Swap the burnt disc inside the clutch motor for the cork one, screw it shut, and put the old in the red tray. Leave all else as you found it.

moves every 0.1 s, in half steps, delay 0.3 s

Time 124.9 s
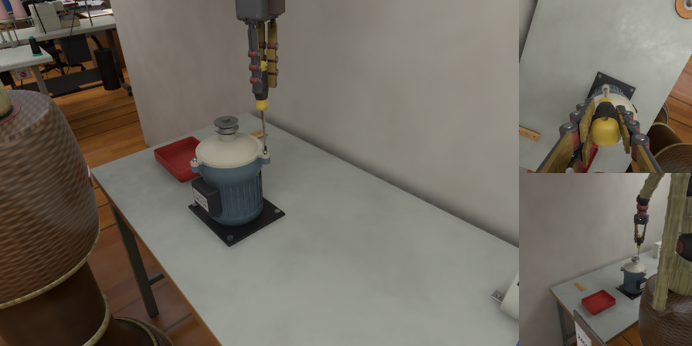C534 R499565429500600500467500406031e415433414

R496502496500376500500
R498502496500376500500
R498502496500378500500
R498502496500378500500
R498502496500378500500
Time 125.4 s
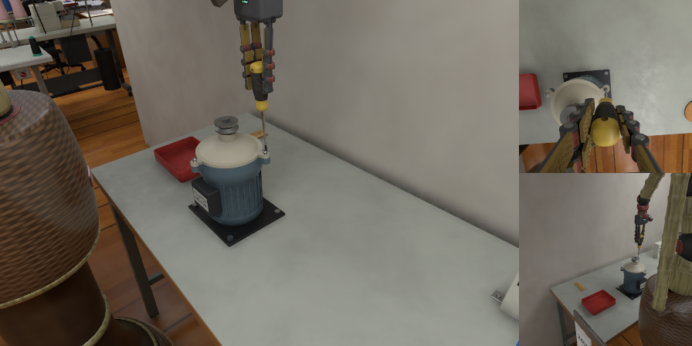C534 R498565428501600500575500434031e415433414

R498502498498378500500
R498502498498378500500
R498502498500378500500
R498502498500378500500
R498502498500378500500
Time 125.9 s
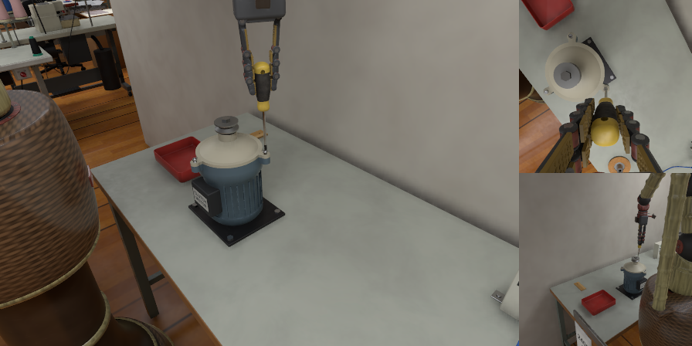C534 R499565428500600500594500535031e415433414

R500502500498384500500
R498502498498424500500
R498502498
hold
R496498498500500500500
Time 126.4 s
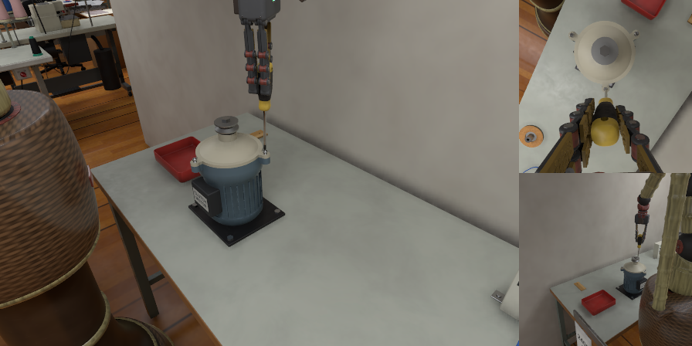C534 R499565428500600500518500598031e416433414

hold
hold
R498476500500508500500
R502458496500514500500
R528470474500520496500
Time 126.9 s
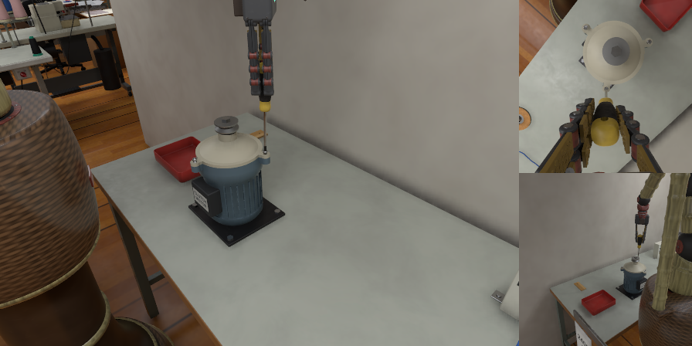C534 R499565428501600500513500599031e415433414

R552506448498522494500
R573538432498522494500
R581548429497520490500
R581552427495520490500
R577550428495520488500
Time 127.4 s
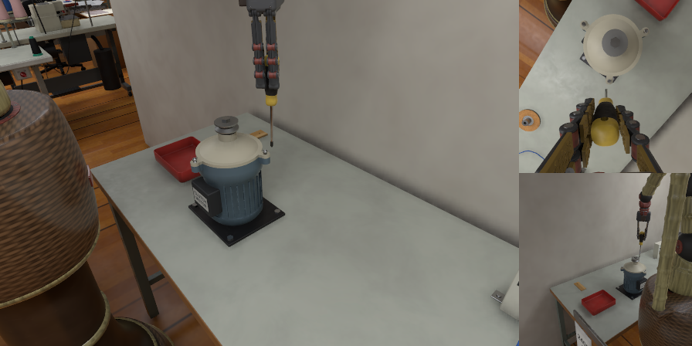C534 R506562421503600499527500596031e420436411

R575550428495520488500
R575550430495520488500
R575550430495520488500
R579550430493518489500
R579550430493518489500
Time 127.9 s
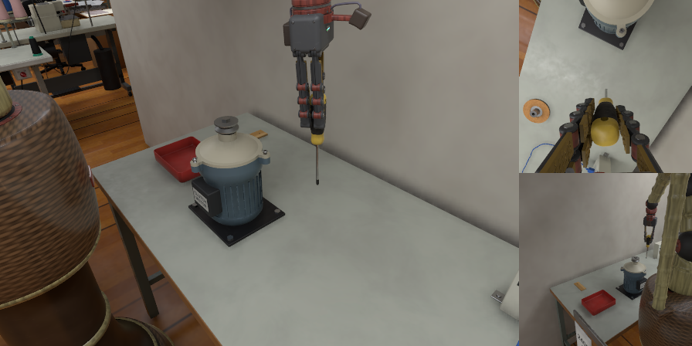C534 R527577403509600495544500590031e436449404

R577552432493520491500
R577552430493520489500
R577550430493518489500
R577550430493518489500
R573552434491518489500
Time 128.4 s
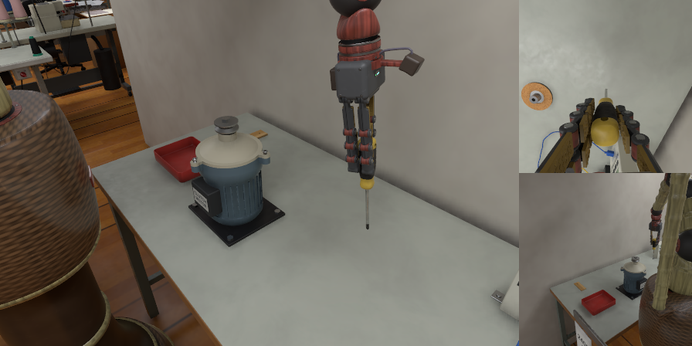C534 R548591384514598489559501581031e450468397

R558566447489516487500
R538580467487510485500
R508584493489504489500
R483578517
R461566539504500504500
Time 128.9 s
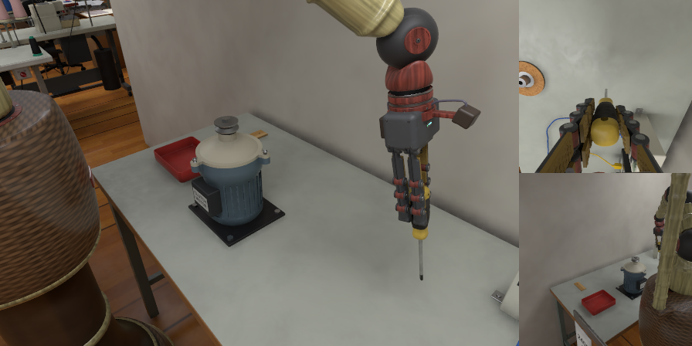C534 R566607368520596480570500571031e461490392

R446560552513500513500
R444562555519500517500
R448566550520500519500
R453572544520500521500
R461572537520500519500
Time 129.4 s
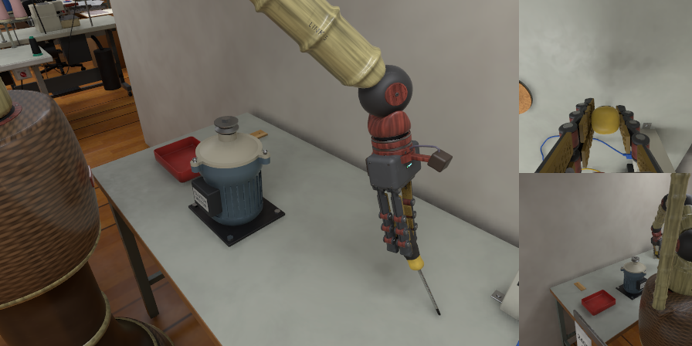C534 R560626375518596481571500570031e462497395

R470566528517500515500
R479554520513500511500
R485546513509500507500
R489538509506500506521
R491522507
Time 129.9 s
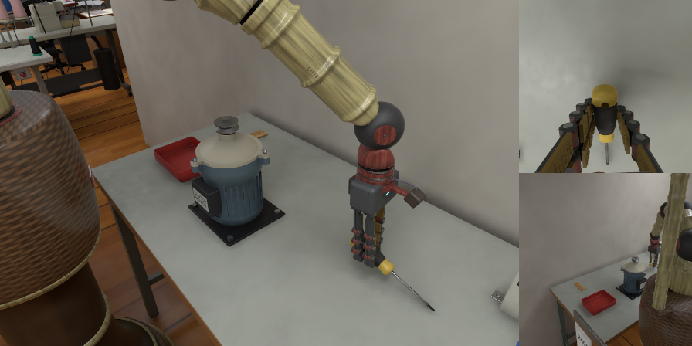C534 R551643384505600495571500570031e465508394

R494506502
R496496502502500500500
R496496500
hold
hold
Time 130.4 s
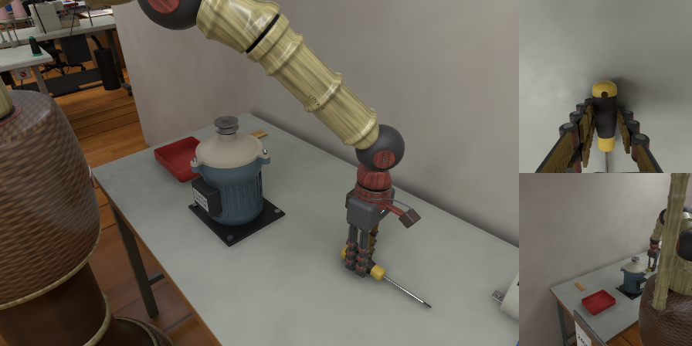C534 R549652386500600499571500570031e466517394

hold
hold
hold
hold
hold
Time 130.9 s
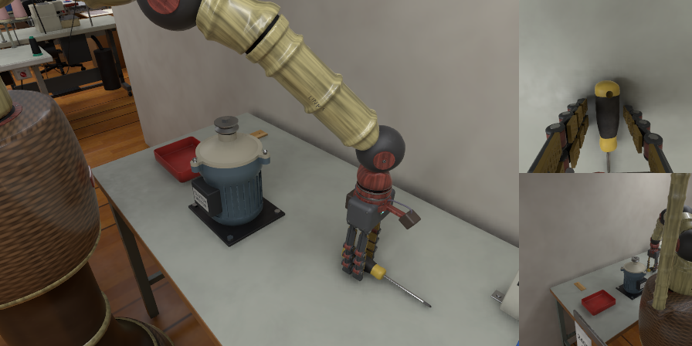C534 R549652386500600500571500570052e466517393

hold
R496494502
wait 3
R498472500
R496446502500502500467
R494414504500516500500
R483402511500534500500
R476404520500566500500
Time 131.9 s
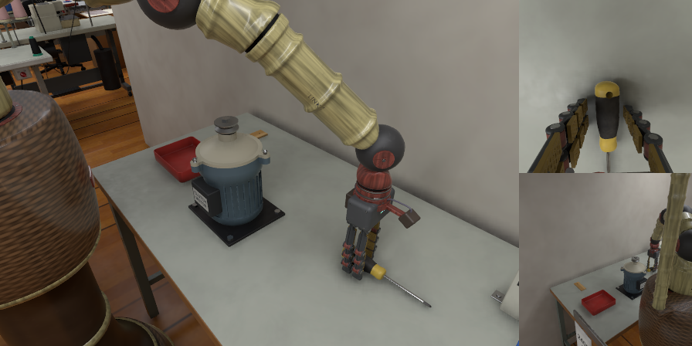C534 R549649386500600500571500570052e465512394

R464420529500592502500
R457434534500608502500
R459434535500610502500
R459434535500610502500
R459434533500610502500
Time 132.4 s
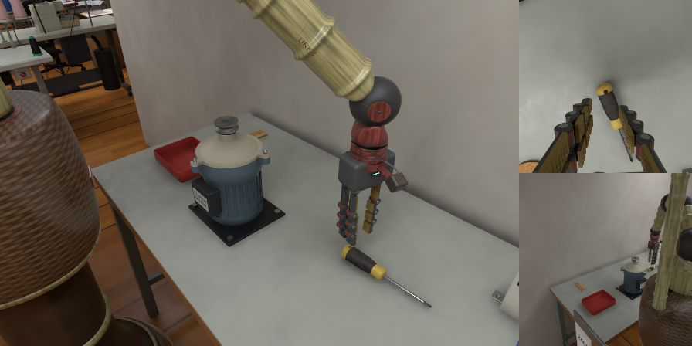C534 R543628390501600500597499525030e460490397

R459436533500610502500
R459436533500610502500
R459440533500610502500
R461444533500610502500
R461450533500610502500
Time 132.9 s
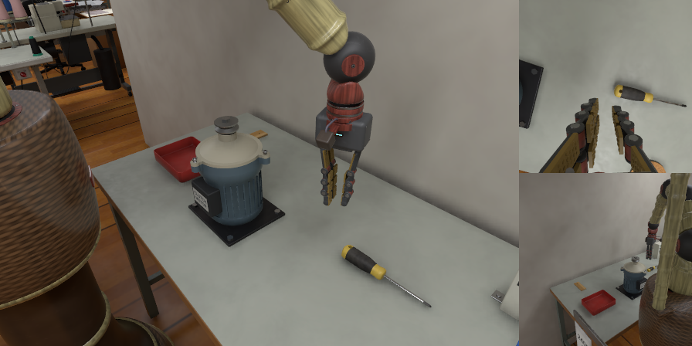C534 R533612399501600500575499434019e452472402

R459456533500610502500
R459462533500610502500
R459468533500610502500
R459474535500610500500
R459478533500610500500
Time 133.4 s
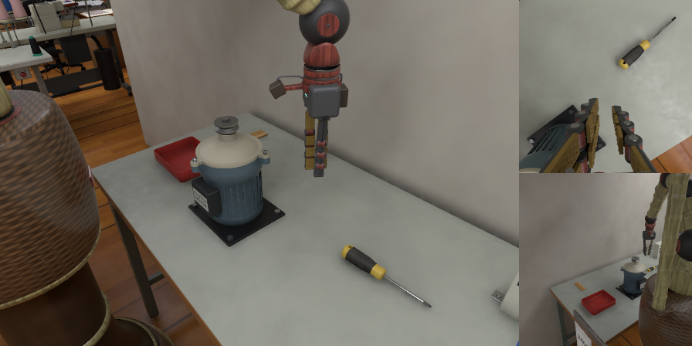C534 R523600408500600500487500401019e444460406

R457482534500610500500
R459486533500610500500
R459488533500610500500
R459488533502610502500
R459488533502610500500
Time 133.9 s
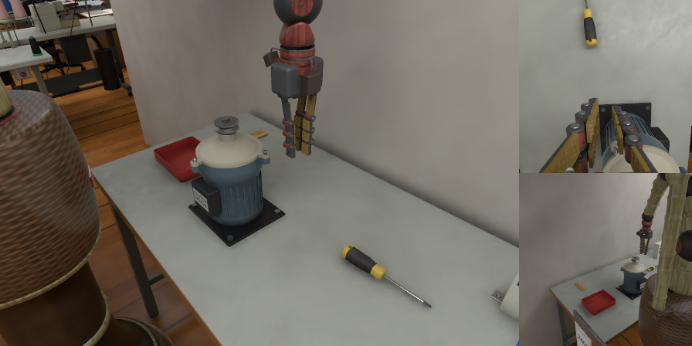C534 R514595415500600500416500446019e438453410

R461488533500610500500
R461488533500608500500
R462492531500602502500
R470508522500576502500
R481522514500546500500
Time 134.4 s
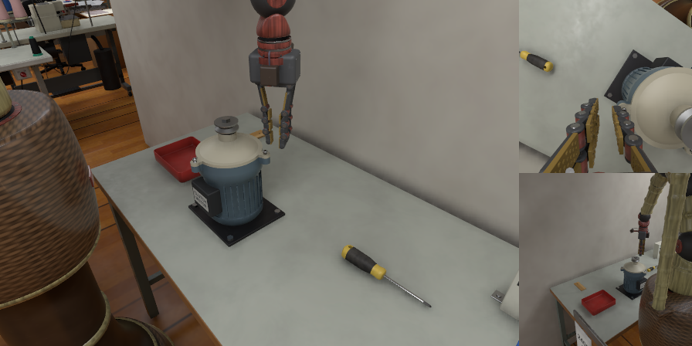C534 R504593425500600500412500548019e430447415

R492520505500520500500
hold
hold
hold
hold
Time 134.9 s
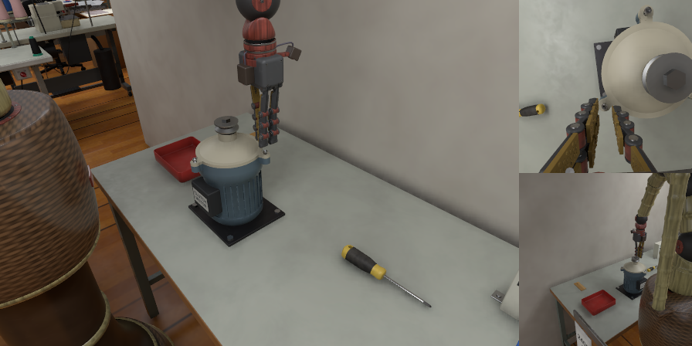C534 R499596429500600500445500583019e430448417

hold
hold
hold
R498498498
hold
hold
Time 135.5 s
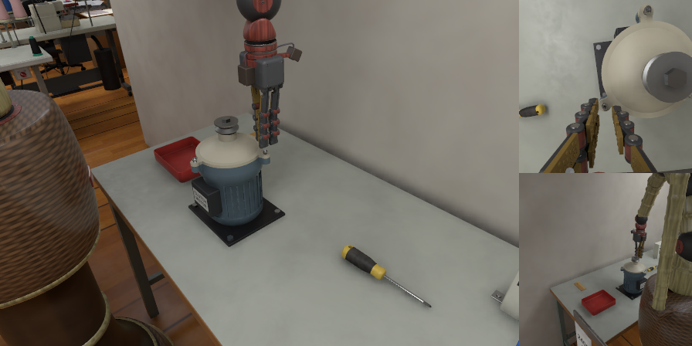C534 R499596429500600500444500583019e430448417

hold
R498510500
R500522502
R498528502
R498522500
R496518498
R496512498
R496506498
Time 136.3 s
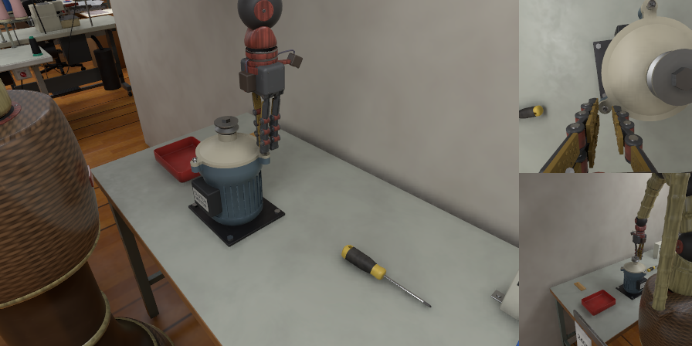C534 R499601429500600500444500583019e433451417

R498500500
hold
hold
R498496500
R498492500500500500489
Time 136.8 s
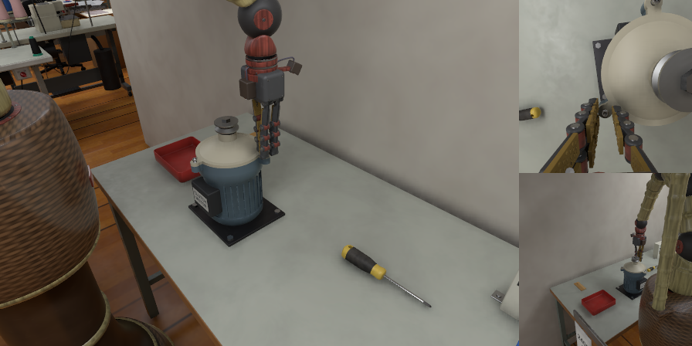C534 R499603429500600500444500583019e434452417

R498490498
hold
hold
hold
hold
hold
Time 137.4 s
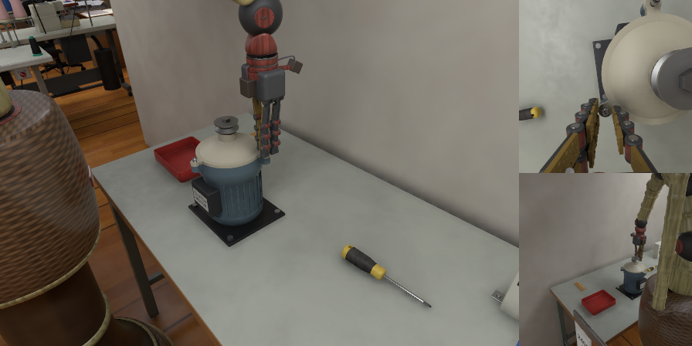C534 R499602429500600500444500583018e433452417

hold
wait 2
R498498500500454498500
R498498500500408498500
R498496498500384500500
R498496498500382500500
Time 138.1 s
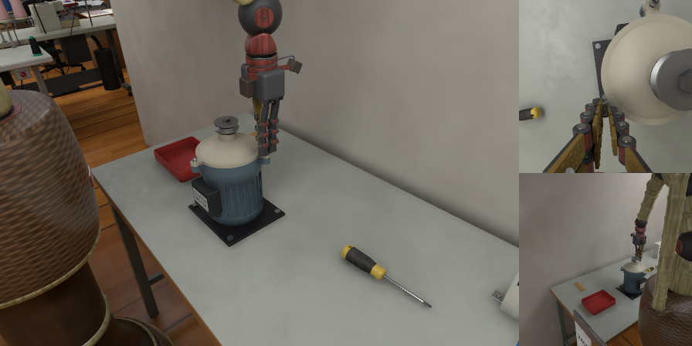C534 R499602429500600500444500583008e433452417

R498498498502382500500
R498496498502382500500
R498496498500382500500
R498496498500382500500
R498496498500382500500
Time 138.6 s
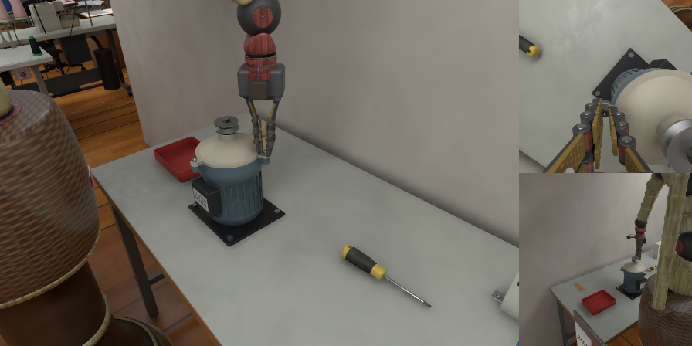C534 R499602429500600500400500495008e433452417

R498498498500382500500
R498496498500382500500
R498496500502382500500
R498496500502382500500
R498496500500382500500
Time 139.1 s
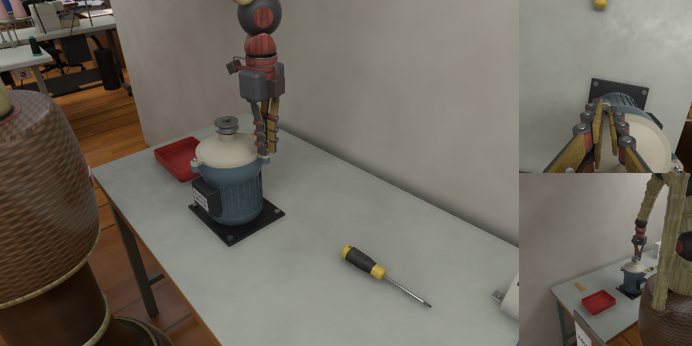C534 R499602429500600500455500411008e433452417

R498496500500382500500
R498498500500382500500
R498498500500384500500
R498498500500382500500
R498496500500382500500
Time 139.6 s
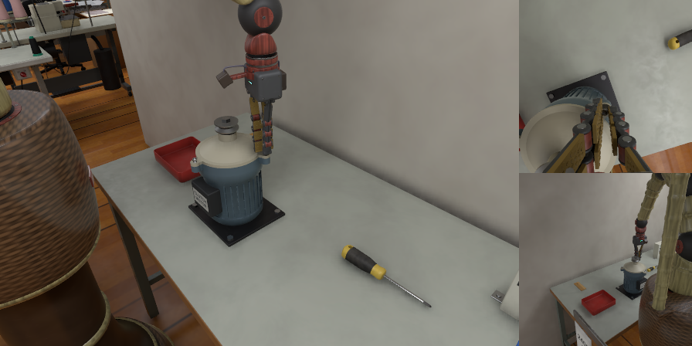C534 R499602429500600500554500416008e433452417

R498496500502382500500
R498496500502382500500
R498498500500382500500
R498498500500382498500
R498496500500382498500
